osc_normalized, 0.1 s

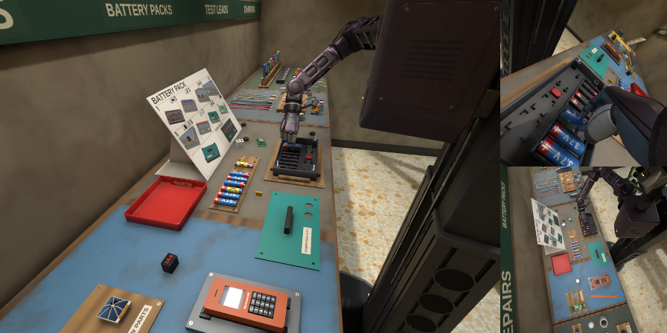R 336 -230 845, 1 -7 -100, -24 97 -7, 5, tips 13 26 104, 14 52 105, 5 37 53, -8 35 47, -18 35 43. Base. Camera 98 540 1266, 40 -74 -54, -88 -47 -1

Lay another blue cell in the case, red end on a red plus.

[0.006, 0.000, 0.003, 0.000, 0.000, 0.000, 1.00, 0.000, 0.000, 0.000, 0.000, 0.000, 0.000, 0.000, 0.000, 0.000, 0.000, 0.000, 0.000, 0.000, 0.000, 0.000, 0.000, 0.000, 0.000]
